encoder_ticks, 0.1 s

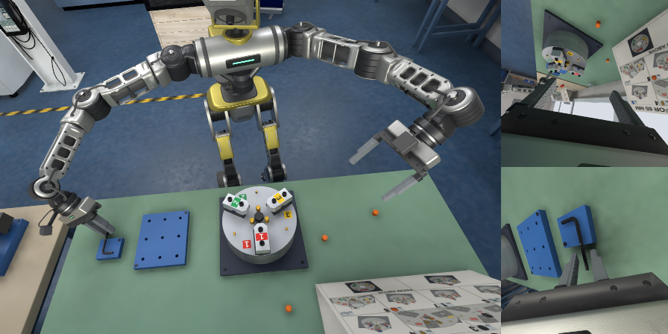R joints 69 75 -78 54 -55 71 -17, 473 -540 24, 37 42 -83, -14 -85 -50, 23. L joints 101 25 -84 29 -48 89 -70, 632 176 267, 14 -74 -66, 98 18 0, 100. Torso joints 326. Base. Camera 882 -134 757, -58 9 -81, 23 97 -6
2830,2902,1158,2662,1422,2853,1857,23,3201,2330,1092,2376,1502,3058,1254,100,326,0,0,2048

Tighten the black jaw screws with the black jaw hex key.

2828,2903,1158,2664,1422,2852,1857,23,3200,2330,1092,2376,1502,3058,1254,100,326,0,0,2048
